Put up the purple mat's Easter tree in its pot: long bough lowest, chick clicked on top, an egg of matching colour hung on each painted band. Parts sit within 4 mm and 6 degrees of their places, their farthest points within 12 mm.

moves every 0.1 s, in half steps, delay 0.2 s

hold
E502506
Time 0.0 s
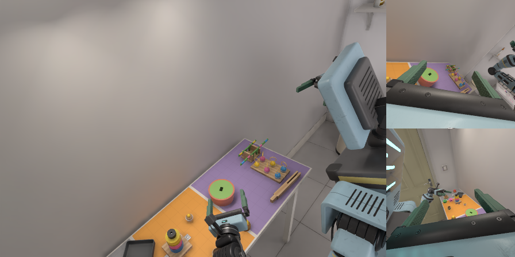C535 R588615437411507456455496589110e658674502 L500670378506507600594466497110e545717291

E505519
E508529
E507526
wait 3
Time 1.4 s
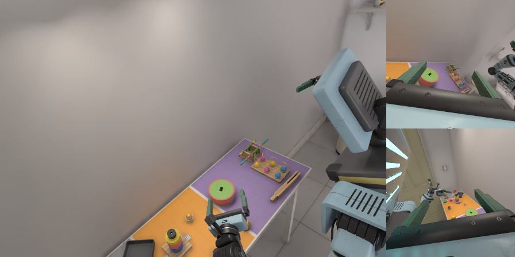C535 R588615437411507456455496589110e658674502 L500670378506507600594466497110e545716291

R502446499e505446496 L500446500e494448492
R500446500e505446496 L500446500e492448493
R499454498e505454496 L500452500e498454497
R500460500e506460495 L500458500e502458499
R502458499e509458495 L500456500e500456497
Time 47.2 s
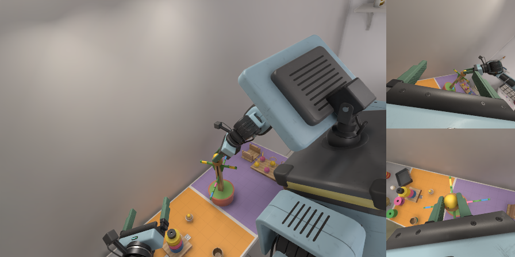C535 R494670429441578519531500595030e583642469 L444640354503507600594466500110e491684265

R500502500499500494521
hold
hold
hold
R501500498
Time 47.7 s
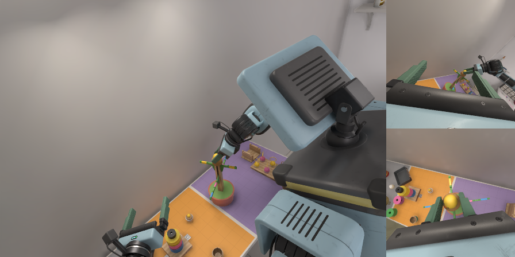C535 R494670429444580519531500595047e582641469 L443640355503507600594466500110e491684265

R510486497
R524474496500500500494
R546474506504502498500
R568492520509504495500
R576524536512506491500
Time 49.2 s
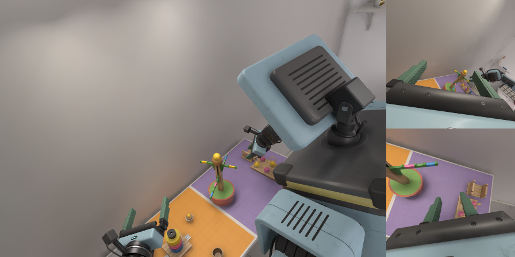C535 R535693455463583541536472589045e615647482 L443640355503507600594466500110e491683265

R576560559513504480500
R562558553510504480500
R544552547508502483500
R524540534507502488500
R510528523503502492500
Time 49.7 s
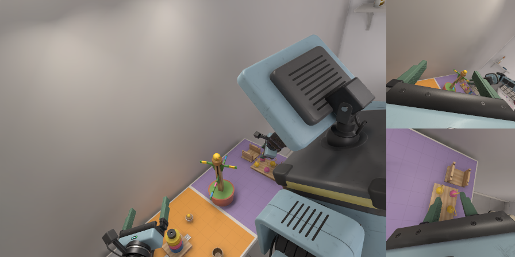C535 R556711471480583553533455583045e631650482 L443640355503507600594466500110e491684265

R500514510
R499506504501500498500
R500500500
hold
hold
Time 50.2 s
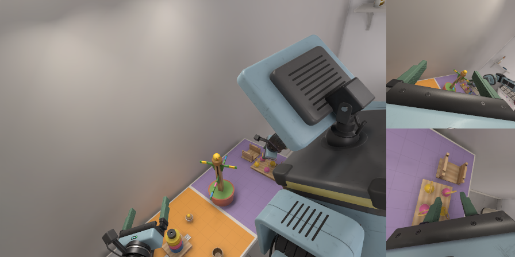C535 R558716476485582555531451582045e632652482 L443640355503507600594466500110e491684265

hold
R498514509
R494526518
R494532521
R494530521499500502500
R498524516
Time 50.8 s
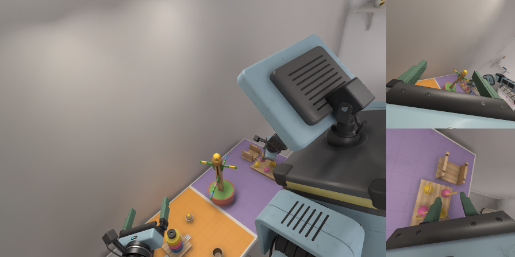C535 R558719478485582555531451581045e631653482 L443640355503507600594466500110e491684265

R499516512
R499508504
hold
R500500500
R500500500500500500487
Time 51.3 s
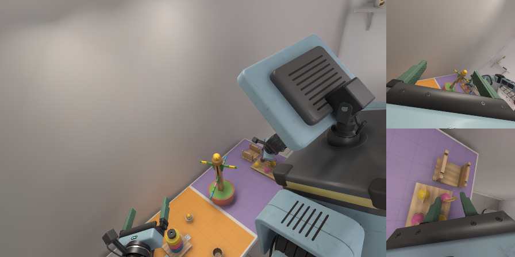C535 R557724481485582555531451582045e632655481 L443640355503507600594466500110e491684265

hold
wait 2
R500498500
R500486500
R499472502e499482504
R496466499500492500500
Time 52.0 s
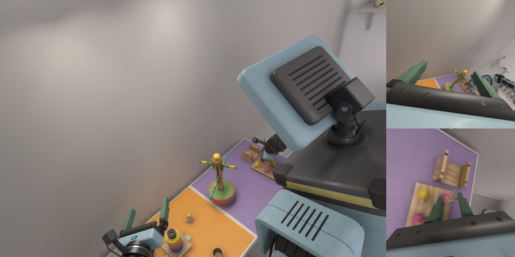C535 R557724481485582555531451582033e632655481 L443640355503507600594466500110e491684265

R491464498500482500500
R483466499500472500500
R473468499500466500500
R467472500500464500500
R460474499500464500500
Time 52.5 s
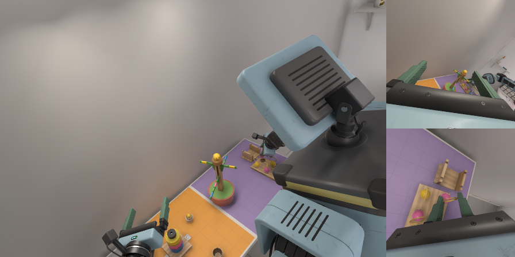C535 R555716481478582553521451585033e634649482 L443640355503507600594466500110e491684265

R458476498498464499500
R457478497500464500500e495476504
R459480494499464502500
R457480490499464502500
R457482487500464500500
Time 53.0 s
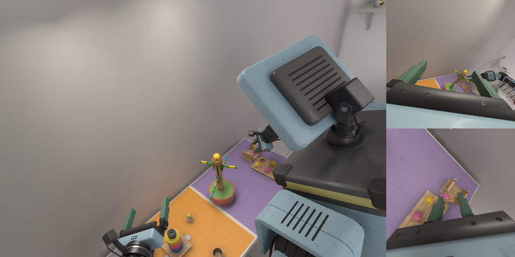C535 R544709481463582543491451587033e635644483 L443640355503507600594466500110e491684265

R458482483500462500500
R459484481500464500500
R459484478500464500500
R458486480500464500500
R458488480499464502500e474482500
